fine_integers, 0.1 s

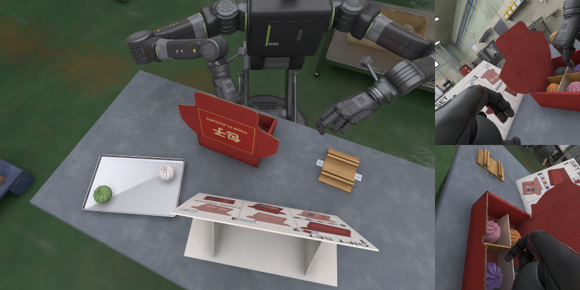R 421 -209 69, 11 -15 -98, 81 58 0, 30, tips 15 15 124, 15 75 126, 6 45 63, -10 43 56, -22 42 51. L 546 77 163, 19 -37 -91, -40 82 -42, 31, tips 15 -24 124, 23 -69 125, 6 -70 125, -10 -40 66, -22 -39 59. Base. Camera 1025 -185 857, -52 -6 -85, -4 100 -5
42143,-20911,6851,13562,26389,-1284,3021,1482,1493,12436,1525,7530,12553,638,4497,6269,-1007,4324,5553,-2179,4163,5070,54595,7714,16251,-6742,28980,-6337,3057,1480,-2390,12441,2333,-6939,12526,614,-6954,12511,-1001,-4017,6622,-2160,-3882,5948,0,0,0

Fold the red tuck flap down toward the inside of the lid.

41747,-21239,12142,14005,26039,-980,4017,1484,854,12434,1525,8430,12553,638,4397,6869,-1007,4124,5953,-2180,4063,5370,54607,7769,16235,-6741,28978,-6338,3058,1485,-2379,12408,2309,-7003,12568,611,-6960,12508,-1007,-4023,6626,-2134,-3875,5948,14,-3,1
